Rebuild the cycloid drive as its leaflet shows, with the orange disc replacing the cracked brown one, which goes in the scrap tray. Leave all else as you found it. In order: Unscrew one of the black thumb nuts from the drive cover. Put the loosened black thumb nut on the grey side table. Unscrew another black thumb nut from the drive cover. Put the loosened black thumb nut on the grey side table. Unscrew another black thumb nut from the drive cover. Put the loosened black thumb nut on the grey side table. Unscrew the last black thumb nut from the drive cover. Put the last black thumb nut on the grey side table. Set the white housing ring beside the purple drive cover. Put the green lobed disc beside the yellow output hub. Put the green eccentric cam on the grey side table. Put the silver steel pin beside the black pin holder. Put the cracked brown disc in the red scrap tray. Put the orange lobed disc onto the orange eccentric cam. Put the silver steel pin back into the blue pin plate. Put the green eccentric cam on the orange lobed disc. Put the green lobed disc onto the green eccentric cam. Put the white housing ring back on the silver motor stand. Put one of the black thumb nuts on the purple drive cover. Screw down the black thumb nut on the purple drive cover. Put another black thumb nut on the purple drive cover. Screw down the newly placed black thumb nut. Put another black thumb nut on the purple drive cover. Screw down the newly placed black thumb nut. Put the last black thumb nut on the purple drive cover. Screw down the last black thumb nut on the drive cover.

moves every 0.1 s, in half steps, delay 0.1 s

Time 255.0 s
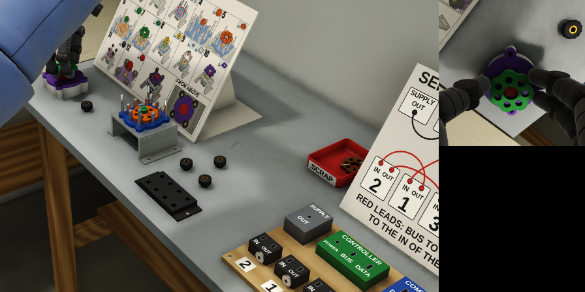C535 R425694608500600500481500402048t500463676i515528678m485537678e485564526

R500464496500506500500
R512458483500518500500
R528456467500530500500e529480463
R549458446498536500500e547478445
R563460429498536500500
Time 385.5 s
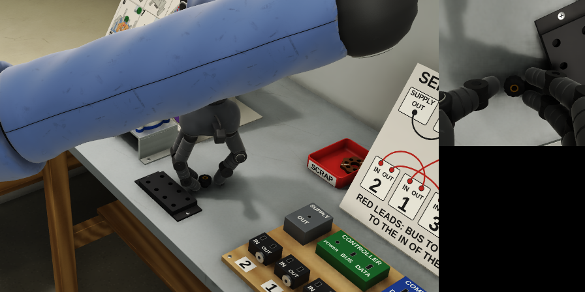C535 R506706522500600500402500481026t500475676i515524678m485524679e542574430

Rt500504500i500495500m500496499
Rt500503499i500497499m500496499
Rt500508497i500494498m500493498
Rt500512495i500491497m500490497
Rt500512495i500491496
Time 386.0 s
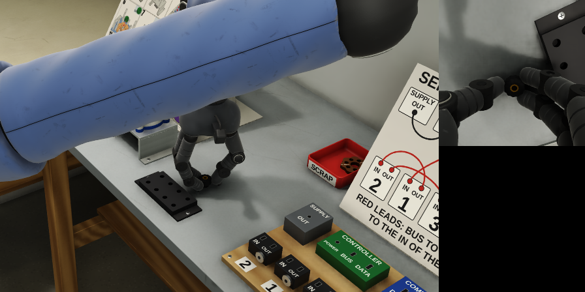C535 R506706522500600500402500481015t500481676i515518678m485517678e542574430

Rt500512496i500490497m500491497
Ri500490496
hold
hold
R498490500e496492498
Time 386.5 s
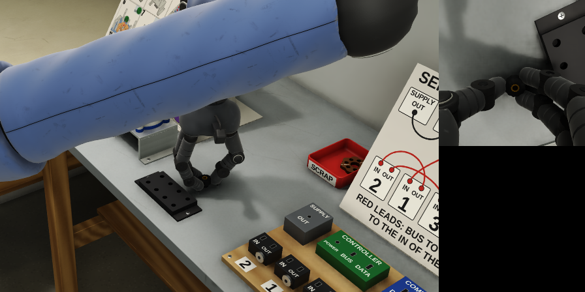C535 R506706522500600500402500481012t500482676i515518678m485516678e542574430

R498480500500498500500e495488493
R496470500500490500500
R496462502500476500500
R493450507500446498500
R488438517500420498500e480460502
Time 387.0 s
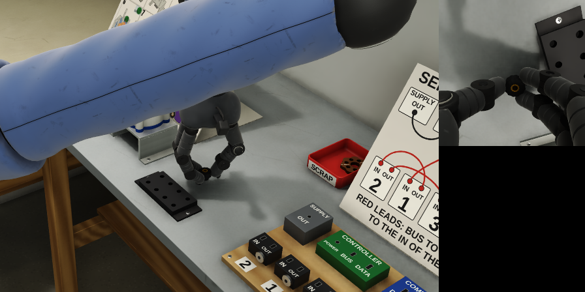C535 R505700522499600500404500472012t500482676i515518678m485516678e540570429

R476426535500406500500e471446523
R463420556498402500500e466440544
R451424571498400498500e462442564
R446434580500400500500e457446573
R443446588500400500500e458454582
